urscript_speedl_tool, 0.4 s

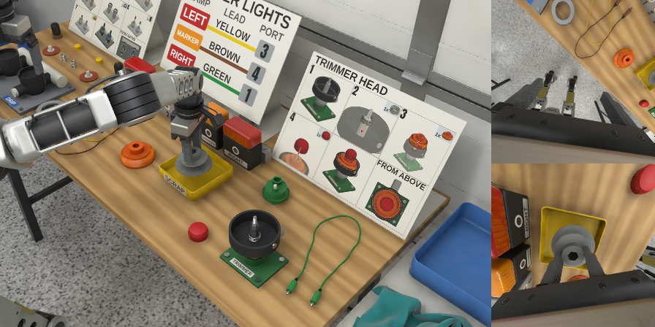R -130 888 1038, 0 100 0, -37 0 -93, 38. L -535 685 1110, 0 100 0, 97 0 -26, 110. Camera 981, 0 67 75, 100 0 0

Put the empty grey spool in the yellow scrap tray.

speedl(in_tool([-0.002, 0.000, 0.020, 0.00, 0.00, 0.00]), a=5) # right
rq_move(255) # right
speedl(in_tool([0.000, 0.000, 0.000, 0.00, 0.00, 0.00]), a=5) # left
rq_move(0) # left
